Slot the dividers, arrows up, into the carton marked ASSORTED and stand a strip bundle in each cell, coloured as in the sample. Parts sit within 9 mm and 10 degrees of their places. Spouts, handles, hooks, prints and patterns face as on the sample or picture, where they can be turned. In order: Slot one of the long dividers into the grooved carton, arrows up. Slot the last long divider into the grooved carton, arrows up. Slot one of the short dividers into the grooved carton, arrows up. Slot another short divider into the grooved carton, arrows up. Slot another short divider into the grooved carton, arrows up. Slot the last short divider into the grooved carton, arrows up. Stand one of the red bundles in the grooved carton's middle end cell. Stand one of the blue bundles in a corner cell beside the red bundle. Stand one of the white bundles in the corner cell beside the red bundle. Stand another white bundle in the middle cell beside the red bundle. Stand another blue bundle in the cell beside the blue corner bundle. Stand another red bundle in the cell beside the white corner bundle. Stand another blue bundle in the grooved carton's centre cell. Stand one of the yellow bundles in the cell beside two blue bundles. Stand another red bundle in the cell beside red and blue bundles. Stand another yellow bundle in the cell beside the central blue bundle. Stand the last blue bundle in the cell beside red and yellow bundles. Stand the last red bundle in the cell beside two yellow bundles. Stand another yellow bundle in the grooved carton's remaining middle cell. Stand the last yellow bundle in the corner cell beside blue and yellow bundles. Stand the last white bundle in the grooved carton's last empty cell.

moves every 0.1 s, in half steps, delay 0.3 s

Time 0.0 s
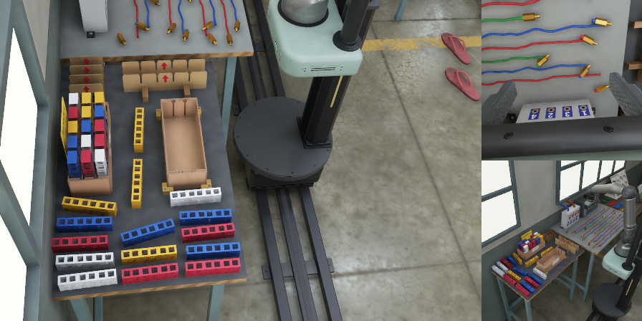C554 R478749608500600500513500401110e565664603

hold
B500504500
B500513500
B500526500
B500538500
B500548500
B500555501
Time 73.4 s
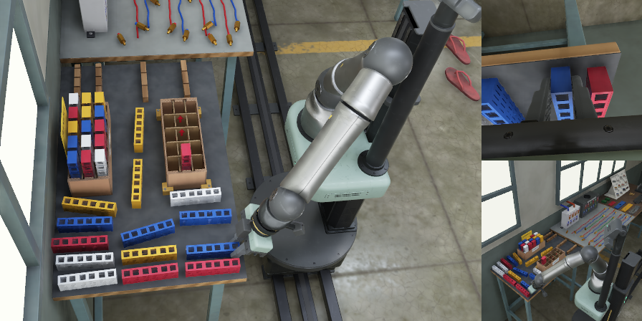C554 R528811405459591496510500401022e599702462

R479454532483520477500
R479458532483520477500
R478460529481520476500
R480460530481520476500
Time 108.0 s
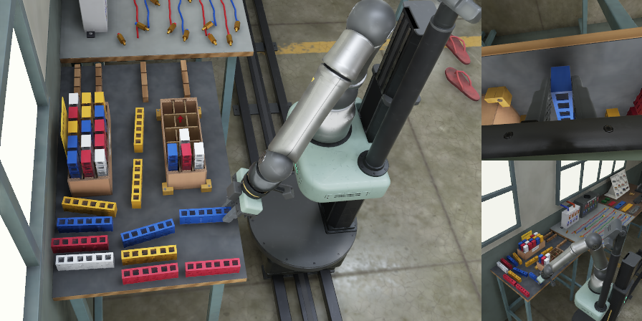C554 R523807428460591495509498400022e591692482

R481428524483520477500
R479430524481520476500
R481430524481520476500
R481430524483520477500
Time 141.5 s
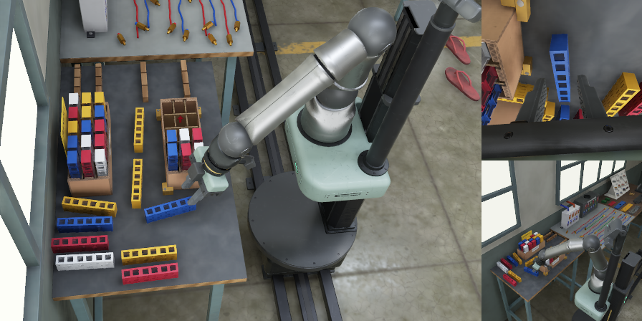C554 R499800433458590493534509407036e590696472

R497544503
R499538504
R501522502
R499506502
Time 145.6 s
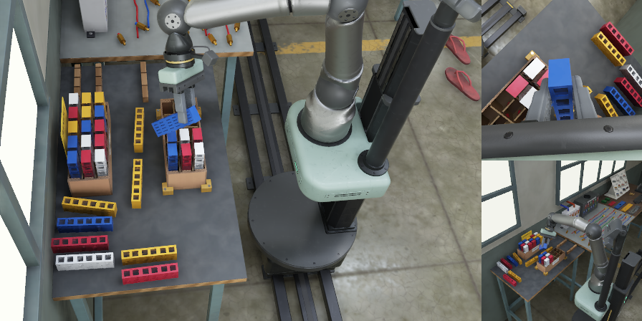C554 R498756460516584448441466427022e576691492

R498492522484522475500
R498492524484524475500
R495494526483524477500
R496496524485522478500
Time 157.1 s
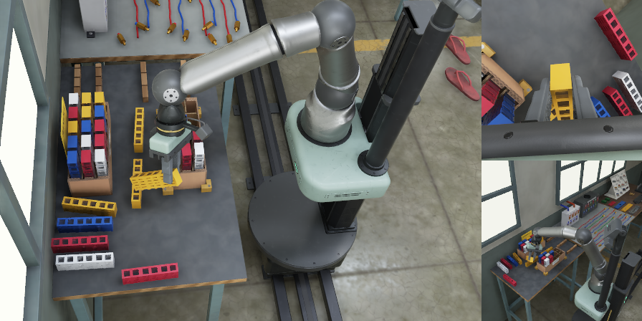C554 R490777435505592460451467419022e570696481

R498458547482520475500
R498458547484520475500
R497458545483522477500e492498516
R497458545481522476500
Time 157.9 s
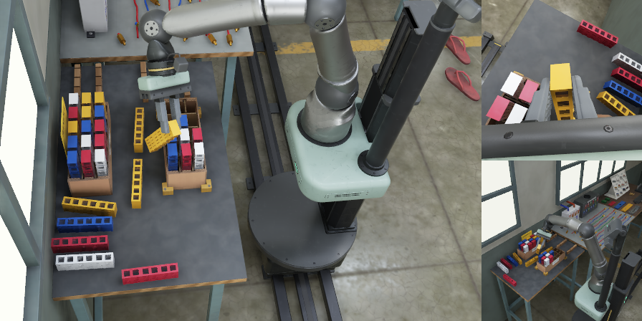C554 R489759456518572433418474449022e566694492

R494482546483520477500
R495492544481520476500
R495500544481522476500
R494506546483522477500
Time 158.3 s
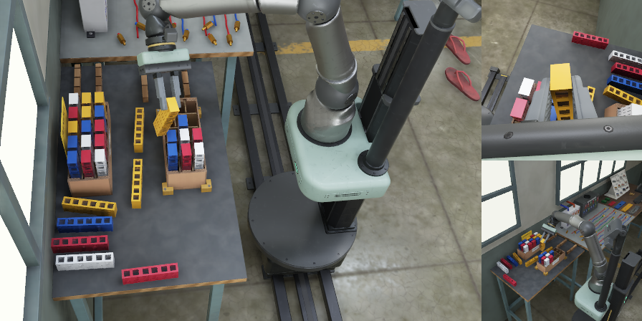C554 R488752466518560422407484466022e563695496

R493508542485518478500
R495508534486516482500
R497504520492510490500
hold
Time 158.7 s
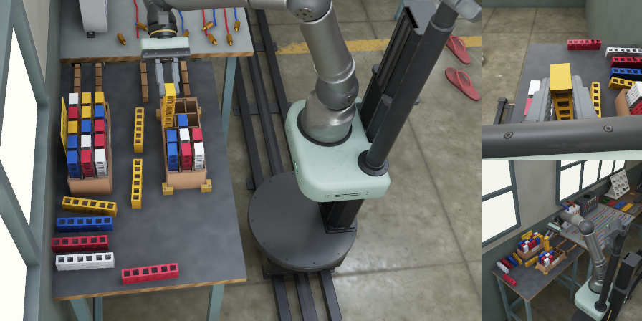C554 R486753475515546412402498483022e558696499

hold
hold
R500530500e487508488
R502558501e473516485
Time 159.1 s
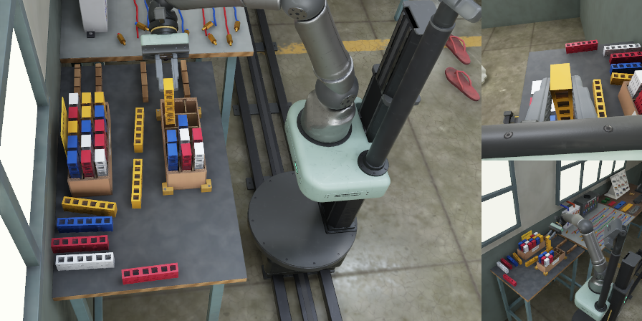C554 R486754478513542410401502487022e557697499

R500568500
R501566502
R500554500
R501542498
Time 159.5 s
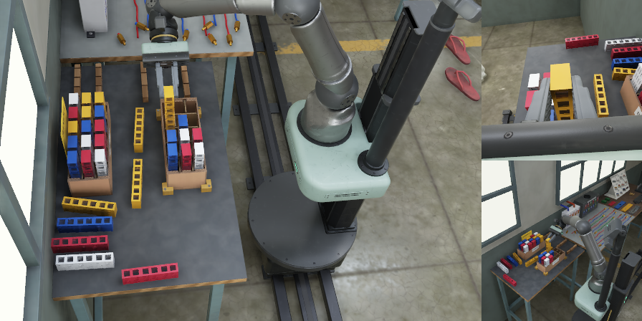C554 R486764478513542410401502487022e553699497

R500546500
R498554499
R498556499e466526487
R500552500
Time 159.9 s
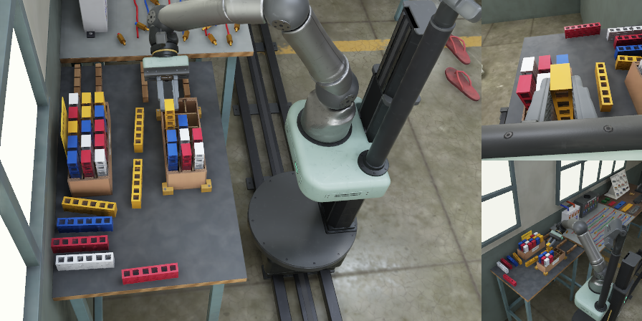C554 R486775478513542410401502487022e547703496

R500542500
R499530502
R500516500
hold
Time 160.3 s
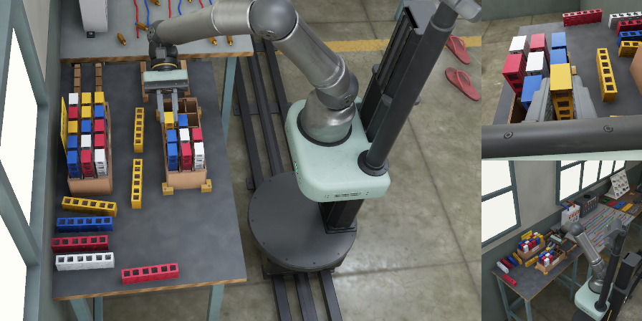C554 R486786478513542410401502487022e541708493

hold
R500502500501500498510
R500502500500500500504
R500486500
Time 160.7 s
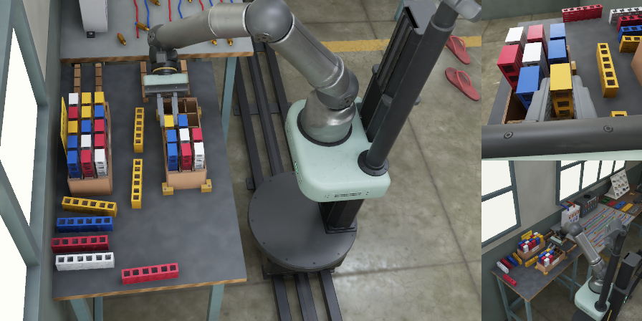C554 R486788478513542410401502487022e540708493

R499458502
R501430504
R499408502e547466510
R503412488505494505500e549468503
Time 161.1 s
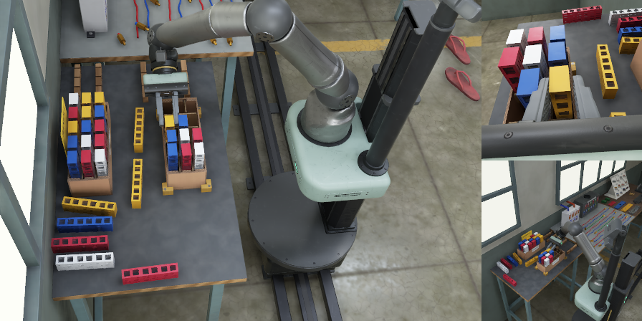C554 R486784478513542410401502487026e542707494

R505438466511486513500
R509466451515480521505
R508484444516478525500
R508492444516478525500
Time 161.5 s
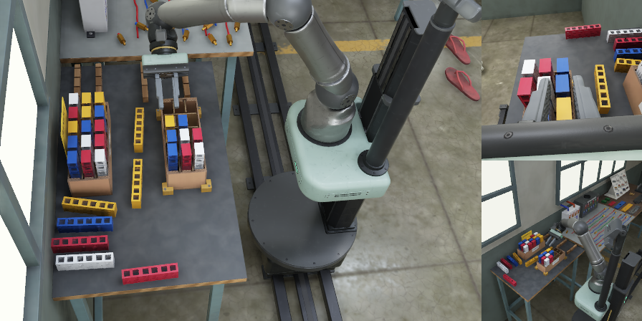C554 R486767475515547413402498482026e552700495

R508496446518478525500
R508496446518478525500
R506496446518478525500
R506500446518478525500
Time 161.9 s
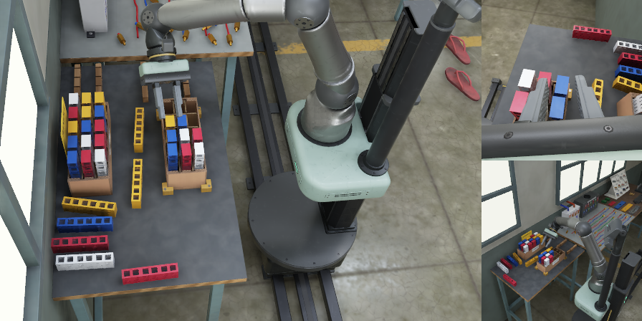C554 R488765463519561423408483464031e560696493

R506506446519478524500
R506512446517478523500e521500476
R506516446516478525500e519500474
R506520446518478525500
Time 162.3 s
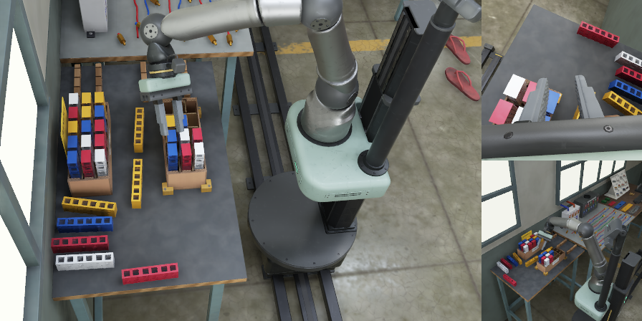C554 R490765451518575436420473446031e566695490

R506524446518478525500
R504528445518478525500
R504526447518480525500
R504528447518480525500
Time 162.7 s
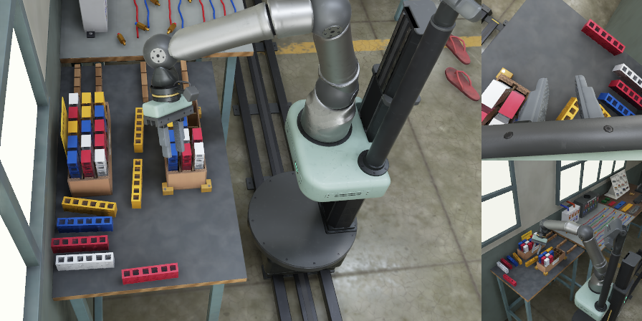C554 R491769439513585449437467429031e570695484

R505528448517478523500
R504526445517478523500
R502526445518478525500
R502526445518478525500
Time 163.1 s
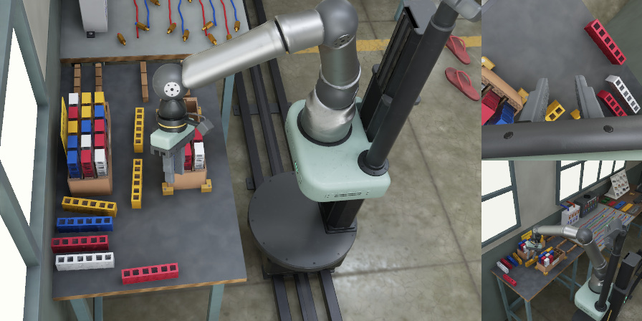C554 R492775427503593463457468416031e573697478

R502528447518478525500e520518456
R502528447518478525500
R504530445518478525500
R502532447516478525500
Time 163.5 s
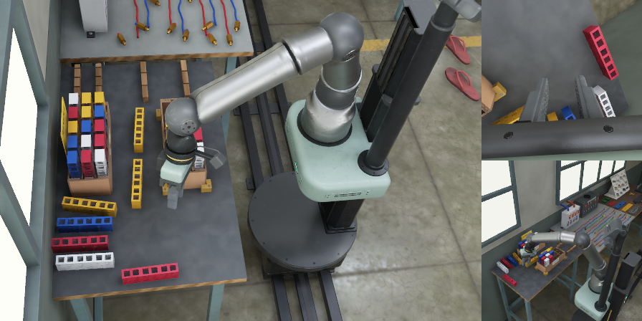C554 R493781415490596476478474406031e576700469

R502536445516478525500
R502542445516480525500
R502548445516480525500
R501550451517480523500
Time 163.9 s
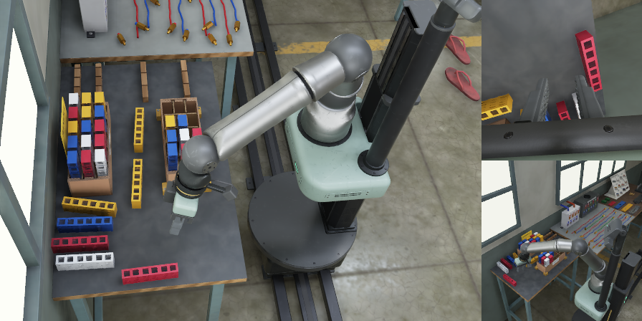C554 R493789403475596486499485401031e580705459

R500548459514484518500
R501534471509488513500
R501514488
hold
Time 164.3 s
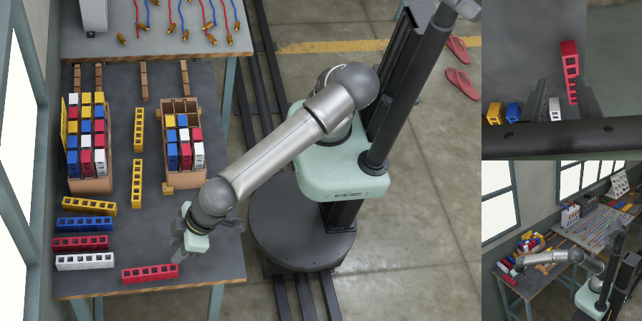C554 R494799392460592492515498401031e584714448

hold
hold
R490512497
R482526497500502500500
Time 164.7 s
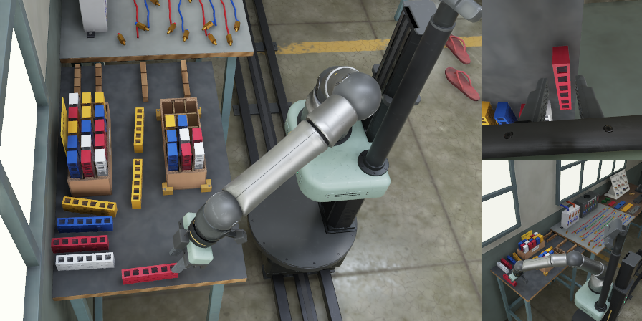C554 R494801390458591493517500401031e585715446

R486538498
R496540499
R500538500
R500532500
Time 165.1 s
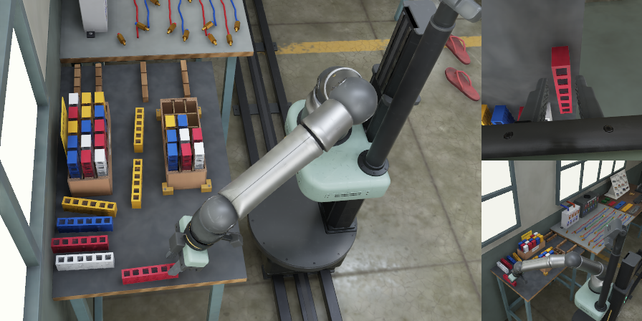C554 R491806390458591493516500401031e583718444

R500516500
hold
R500500500
R500500500500500500487
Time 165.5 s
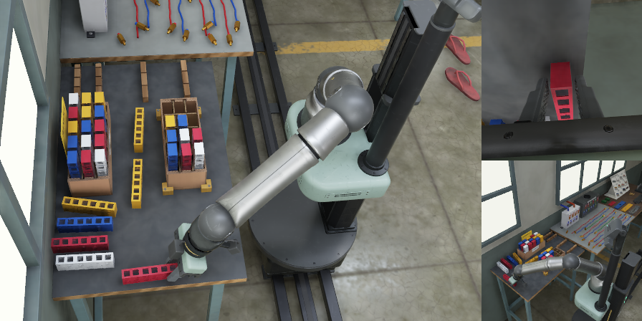C554 R491813389458591493516500401031e582721442

hold
hold
hold
R500500500500500500493
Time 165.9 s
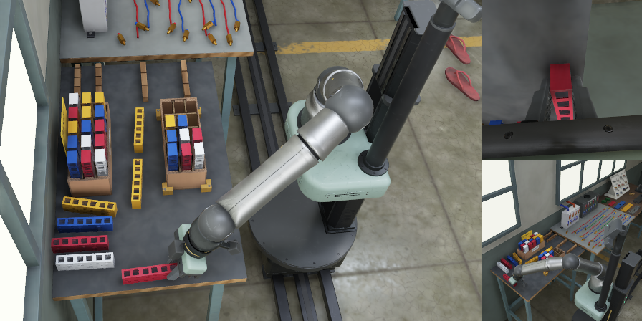C554 R491813390458591493516500401022e582721442

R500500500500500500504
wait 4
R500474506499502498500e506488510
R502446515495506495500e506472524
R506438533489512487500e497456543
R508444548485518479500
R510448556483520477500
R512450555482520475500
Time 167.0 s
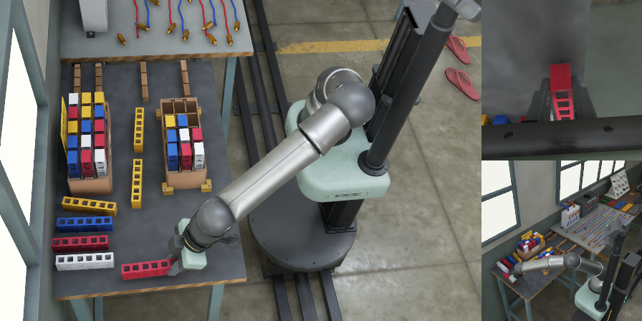C554 R492805392461592492513497401022e582715447

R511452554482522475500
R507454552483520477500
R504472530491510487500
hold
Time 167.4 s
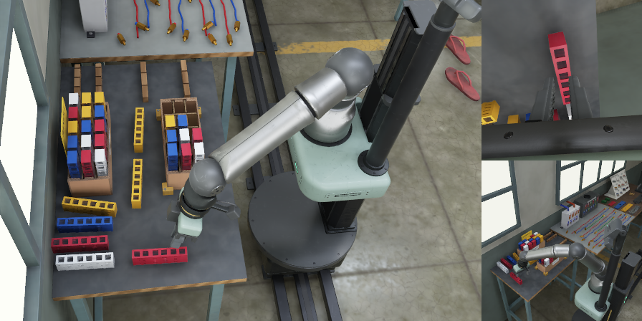C554 R494794404476596484495482402016e579704461

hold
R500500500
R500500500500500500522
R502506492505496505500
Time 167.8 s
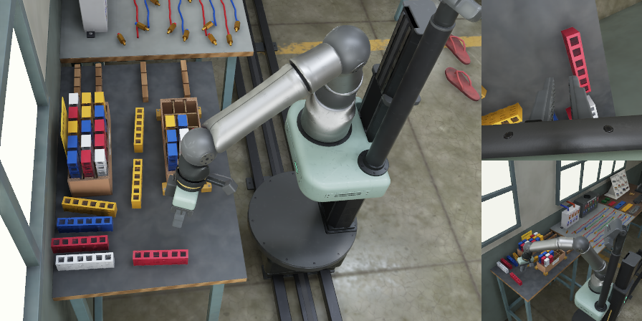C554 R495789409483596480487477403016e578702465

R507514483511492513500
R509520475514490518500
R509522473517490521500
R509522473517490521500
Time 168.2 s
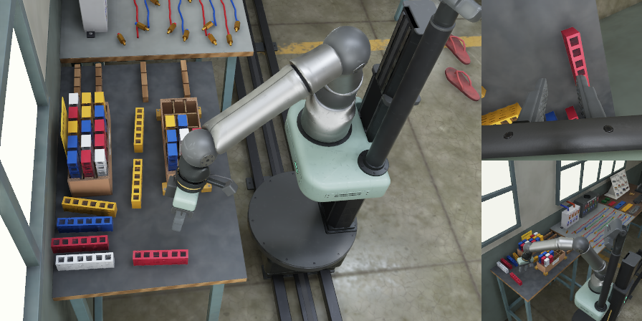C554 R495790408480596482490480403038e580703463

R510522471518490519500
R507520475516490519500
R508518477514490516500
R505510487508494510500
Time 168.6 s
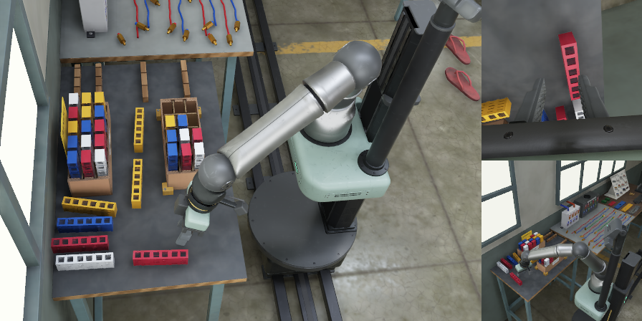C554 R497795403467594492500491400038e586707455

hold
hold
hold
R491520502
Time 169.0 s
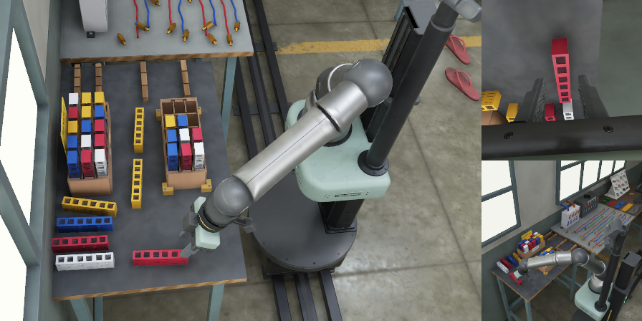C554 R499798398458591497506500400038e590710451

R483540502
R485550500
R496550499
R500544500
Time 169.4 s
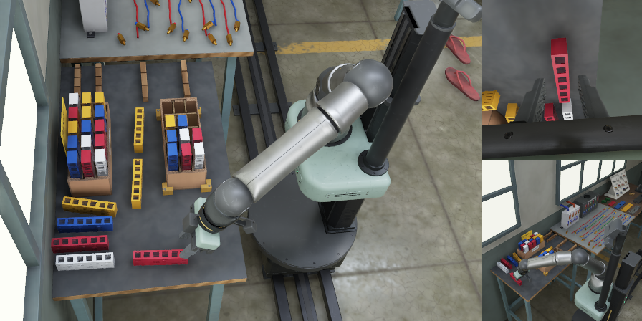C554 R497801399458591497506500400038e588712449

R500538500
R500522500
hold
hold
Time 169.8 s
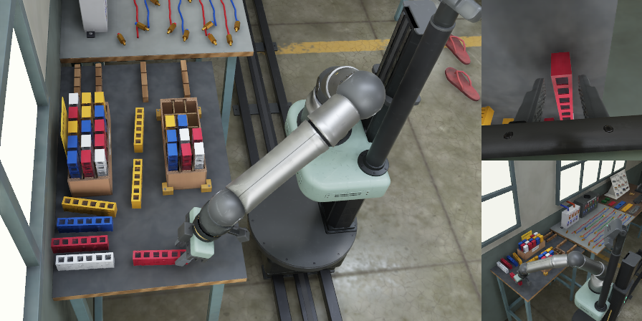C554 R496811399458591497506500400038e586716445

R500500500502500501478
hold
hold
hold
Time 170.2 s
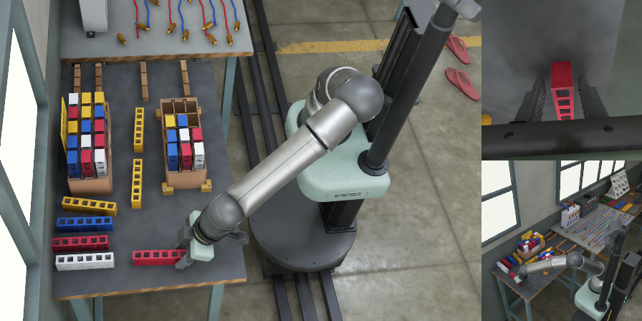C554 R496813399458591497506500400038e586716445

hold
R500500500500500500491
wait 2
R501470504497502497500
R501440511495506495500
R503432530489512487500
R507438543485516479500
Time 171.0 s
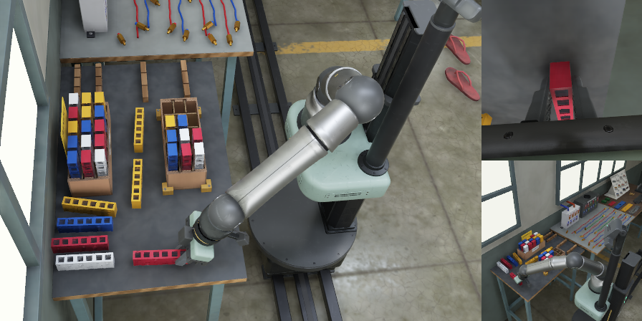C554 R496812399458591498506500400022e586715446

R507442553481520476500
R509446554479522476500e488458563
R507448553479522476500
R507446553479520476500
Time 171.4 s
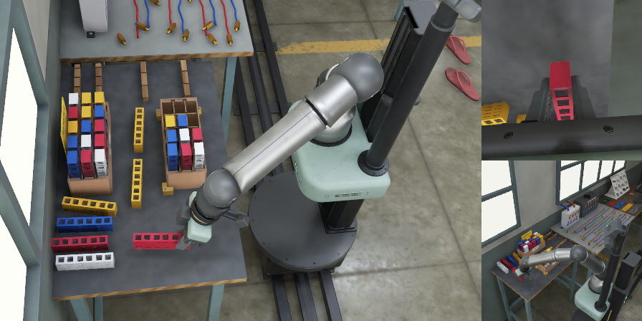C554 R497798406468594493495491401022e584704459

R507446552479520476500
R507448552479520476500
R507446552481522476500
R507446552482522475500
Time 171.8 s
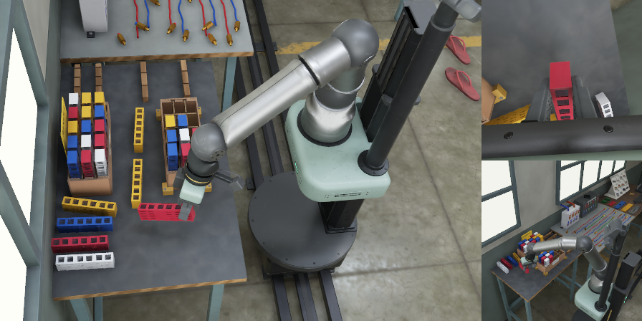C554 R498786418484597481476477406022e581696474

R507446552479520476500
R505446553479520476500
R505444553479520476500
R503446550479520476500
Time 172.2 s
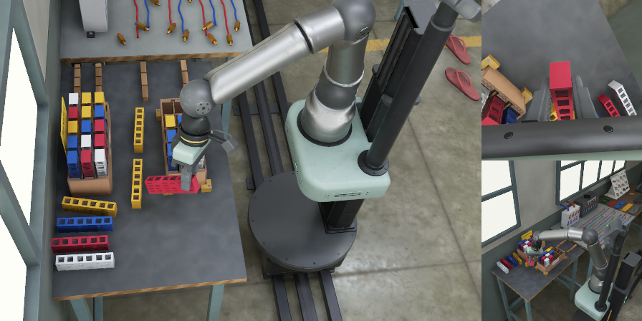C554 R500774430497595468456470415022e581692486

R505448551481520476500
R505452551481520476500
R505458551479520476500
R503468550479522476500
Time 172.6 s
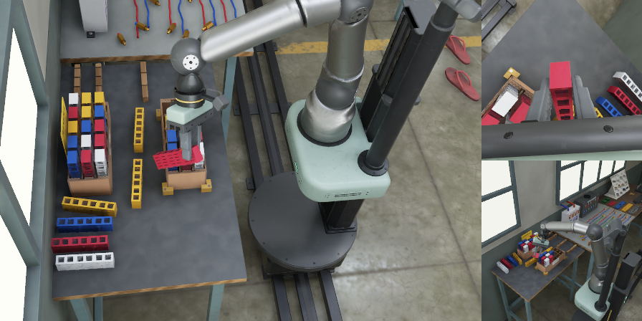C554 R501761441508588453438467429022e581689496

R503478550481520476500
R503486550481520476500
R503490552479522476500
R502494554479520476500
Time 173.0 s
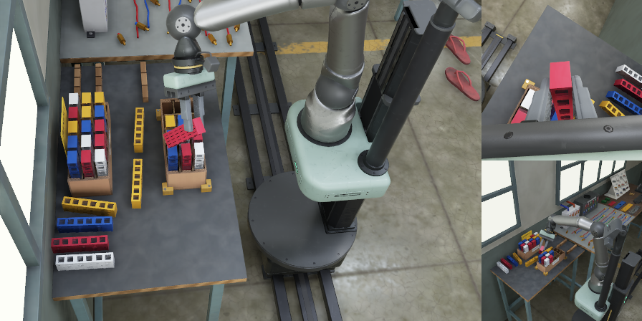C554 R502753453514577438422470445022e581688502

R503498552479520476500
R501504552479520476500e485504494
R501508552481520476500e478506490
R499512549481520476500e473506491
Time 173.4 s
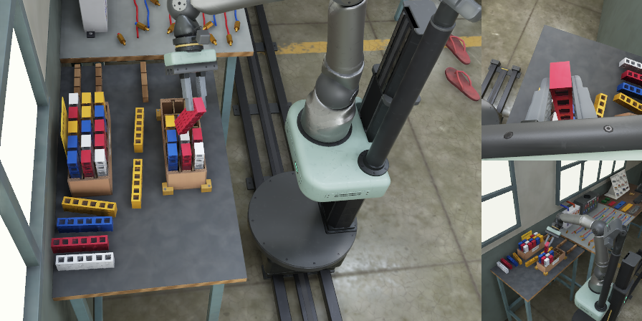C554 R503751465516564425410479463022e580688504

R501514550481518478500
R501516542484516481500
R500510523492510490500
R500502506
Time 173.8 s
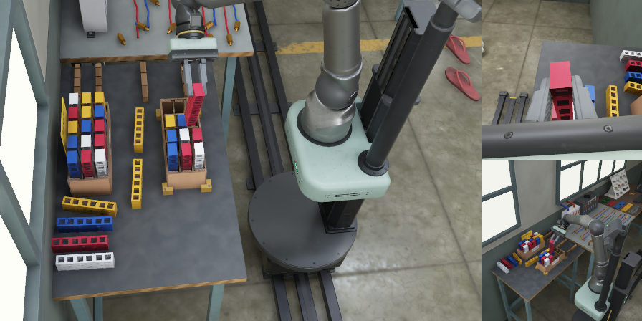C554 R503753476514548414402492480022e574690502

hold
hold
R500528500501500498500
R500558500
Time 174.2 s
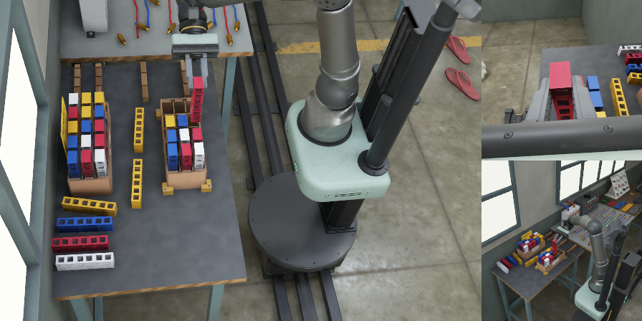C554 R503754480511543410401497486022e572690502

R498570499
R500566500
R500554500
R502542501e468518479
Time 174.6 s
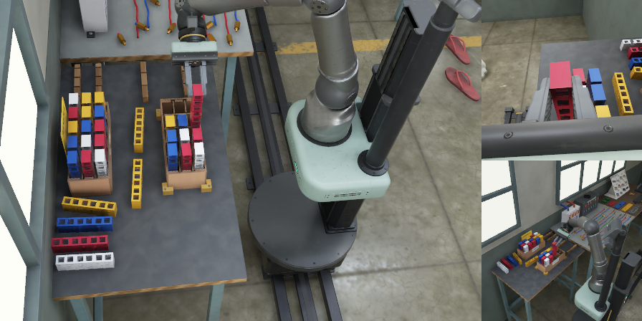C554 R503765480512543410401498486022e566693499

R502546501e466520479
R501554498
R502554501
R502550501501500498500
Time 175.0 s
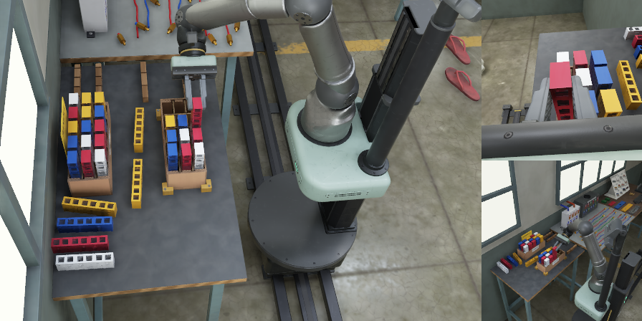C554 R503776480512543410401498486022e558697494

R500542500
R498532499500500500500
R499516502
hold
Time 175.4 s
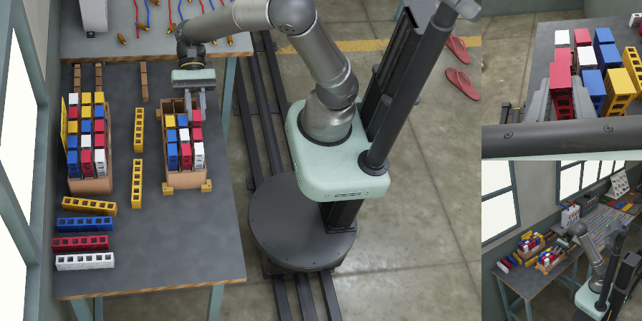C554 R503787480512543410401499486022e550702492

hold
hold
R500500500500500500510
R500500500500500500504
R500486500
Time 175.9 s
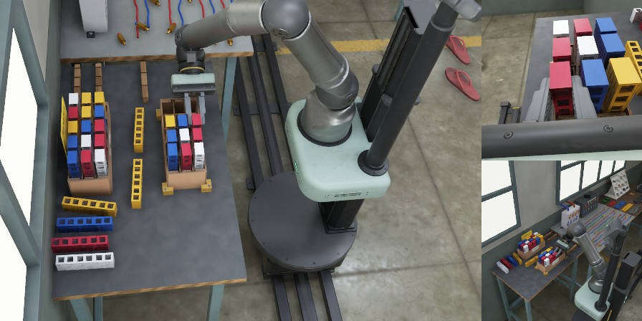C554 R503789480512542410401499486022e548703491

R499462504
R501434504e546472512
R499410502e563464519
R496410499504500501500e566464524
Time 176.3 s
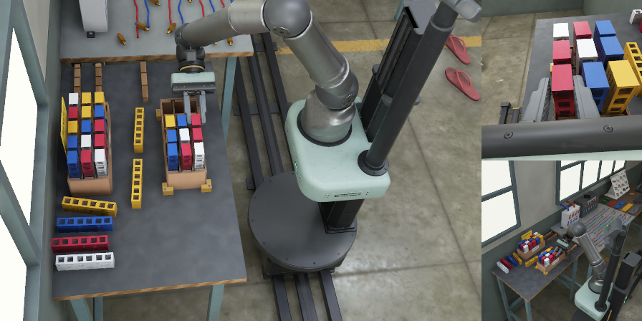C554 R503785481512543410401499486026e551701493

R490432499512500501500
R480460497522500502505
R474486495531502502500
R470500496534502503500
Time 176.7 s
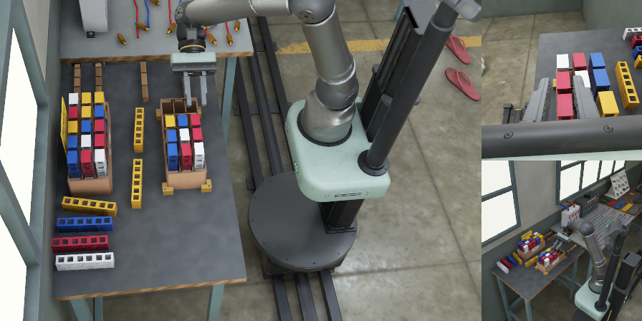C554 R502767481512547412401499486026e565694497

R468504496536502503500
R468504498536502503500
R468504498536502503500
R468504498538502504500e504506470
